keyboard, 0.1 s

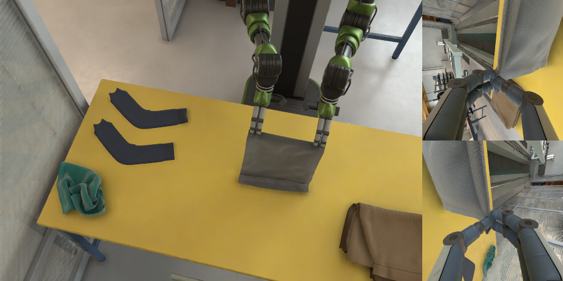R 116 1237 703, -21 54 -82, -13 -84 -52, 0, tips 0 -7 145, 12 5 146, -12 5 146. L 329 1235 648, -21 53 -82, 13 85 52, 0, tips 0 8 144, 12 -4 146, -12 -5 146. Base. Camera 2328, -3 88 47, 100 3 0

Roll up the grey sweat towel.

R> a3 r8 s9 k1 L> a3 r8 s9 k1
